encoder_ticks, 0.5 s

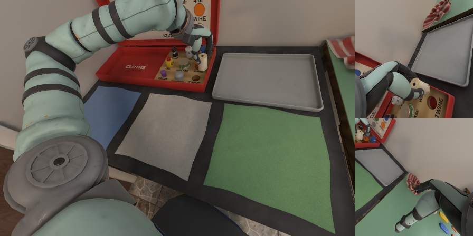R joints 146 93 -86 121 -104 93 -162, 477 -203 272, 0 0 -100, 96 29 0, 81, tips 13 -10 103, 18 89 104, 3 90 105. L joints 83 90 -48 118 101 -78 62, 564 267 107, 0 0 -100, -97 24 0, 22, tips 13 -21 104, 18 -56 106, 3 -56 105. Torso joints 103. Base. Head 38 42. Camera 226 52 384, 33 46 -83, 58 -79 -20
3709,3101,1067,3422,864,3101,202,81,13,-10,103,18,89,104,3,90,105,2987,3072,1497,3388,3195,1159,2759,22,13,-21,104,18,-56,106,3,-56,105,103,0,0,2048,2480,2526

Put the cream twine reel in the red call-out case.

3709,3101,1067,3421,864,3101,202,81,13,-10,103,18,89,104,3,90,105,2894,3130,1497,3414,3143,1269,2704,7,14,-37,100,17,-44,102,3,-51,103,103,0,0,2048,2481,2525
